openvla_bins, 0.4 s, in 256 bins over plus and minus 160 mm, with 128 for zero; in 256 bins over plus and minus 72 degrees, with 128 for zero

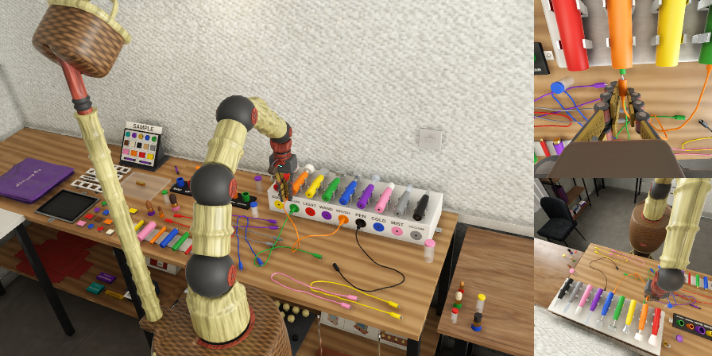R 76 65 1978, 11 82 57, 88 18 -43, 12. Base. Camera 1319, -11 -82 -57

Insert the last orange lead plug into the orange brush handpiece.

131 124 131 128 128 128 0 128 128 128
